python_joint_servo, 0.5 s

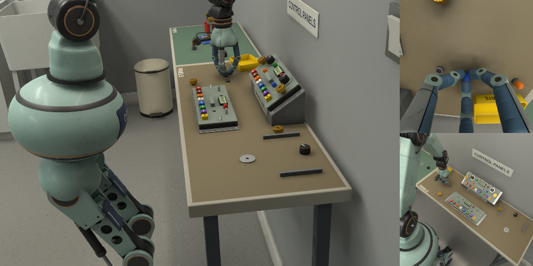R joints -23 31 113 -6 30 -42, 405 179 20, 0 0 -100, 34 94 0, 10, tips 0 -12 147, 12 7 147, -11 6 147. Torso joints 289. Base. Camera 231 -1361 542, 4 90 -43, 99 -8 -7
arm.servo_j([-0.402, 0.537, 1.970, -0.102, 0.524, -0.737])
arm.gripper.move(0.010)
arm.move_thumb(0.000, -0.012, 0.147)
arm.move_index(0.012, 0.007, 0.147)
arm.move_middle(-0.011, 0.006, 0.147)
torso.move(0.289)
base.move(0.000, 0.000, 0.000)

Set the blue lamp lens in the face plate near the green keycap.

arm.servo_j([-0.402, 0.521, 1.970, -0.099, 0.539, -0.740])
arm.gripper.move(0.000)
arm.move_thumb(0.000, -0.006, 0.144)
arm.move_index(0.007, 0.004, 0.144)
arm.move_middle(-0.004, 0.002, 0.143)
